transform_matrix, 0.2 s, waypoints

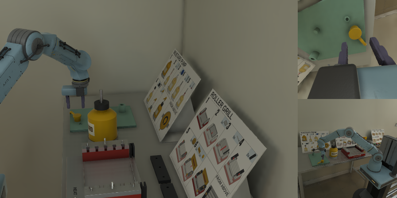R 571 -376 85, 0 0 -100, 9 100 0, 50. Base. Camera -1010 -370 784, 90 -17 -39, -18 -98 1
matrix: -0.996 0.087 -0.002 0.571 0.087 0.996 0.000 -0.376 0.002 0.000 -1.000 0.085; gripper: 0.050
base: 0.000 0.000 0.000

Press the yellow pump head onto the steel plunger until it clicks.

matrix: -0.996 0.087 -0.002 0.571 0.087 0.996 0.000 -0.376 0.002 0.000 -1.000 0.082
